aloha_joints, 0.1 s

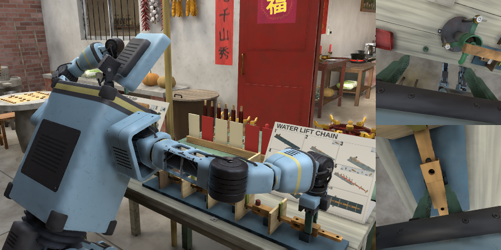R joints 135 100 -106 81 89 -85 -108, 332 -711 47, 0 0 -100, 100 0 0, 27. L joints 159 54 -83 109 -55 115 -115, 389 270 368, 0 0 -100, 0 -100 0, 110. Torso joints 326. Base. Camera -585 -997 648, 73 62 -29, 64 -76 -2
[2.776, 0.943, -1.448, 1.906, -0.956, 2.015, -2.010, 1.00, 2.355, 1.746, -1.858, 1.413, 1.547, -1.489, -1.893, 0.24, 0.326, 0.000, 0.000, 0.000]

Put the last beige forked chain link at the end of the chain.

[2.776, 0.943, -1.448, 1.906, -0.956, 2.015, -2.010, 1.00, 2.347, 1.761, -1.848, 1.464, 1.544, -1.491, -1.856, 0.00, 0.326, 0.000, 0.000, 0.000]
